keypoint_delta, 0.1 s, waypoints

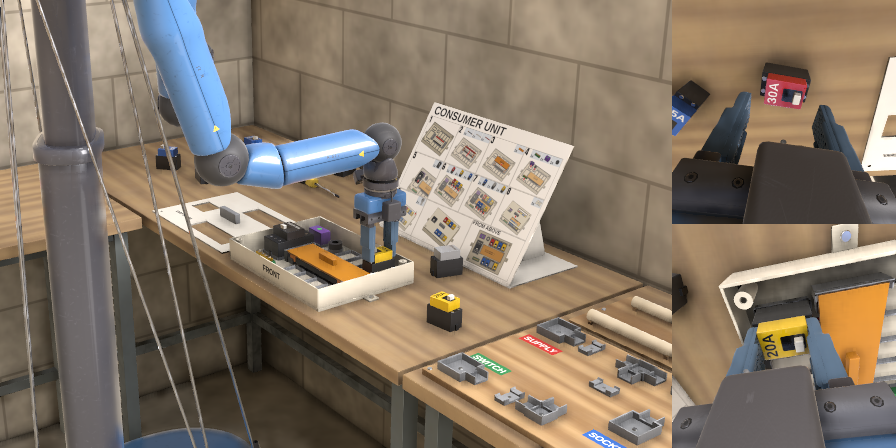R 87 792 1959, -1 100 -1, -81 -1 -59, 43. L -334 753 2583, 0 100 0, 35 0 -94, 62. Base. Camera 850, 0 35 94, 100 0 0

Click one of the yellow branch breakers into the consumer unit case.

R499513499492500496508501508 L501500500500501500500501500 B500500500
